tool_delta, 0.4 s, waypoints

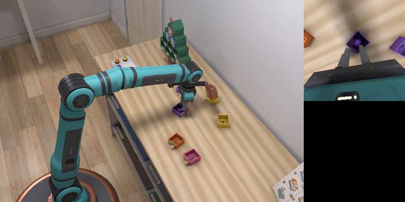R 122 1257 1197, -14 99 -1, -16 -1 99, 30. Base. Camera 1322, -2 71 70, 100 3 0

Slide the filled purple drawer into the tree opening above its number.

R479483500478521594500 B500500500
